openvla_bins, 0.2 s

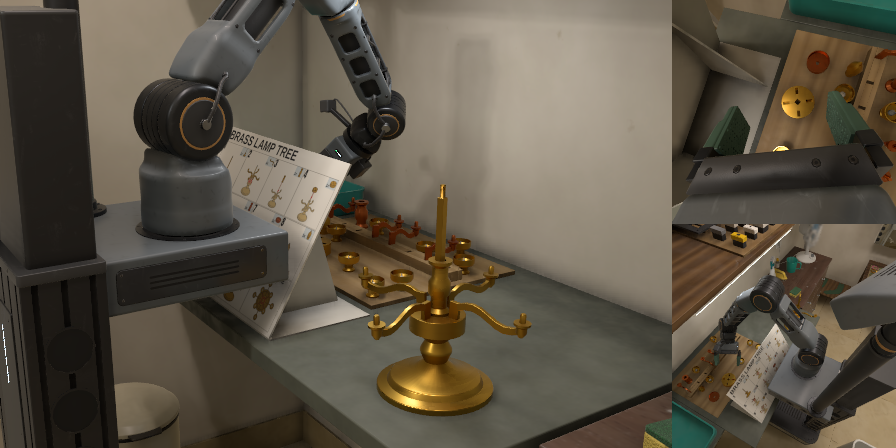R -24 -92 1604, -62 57 54, 51 -23 83, 94. Base. Camera 533, 1 -96 -28

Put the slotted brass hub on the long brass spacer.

118 160 154 128 109 121 255 128 128 128
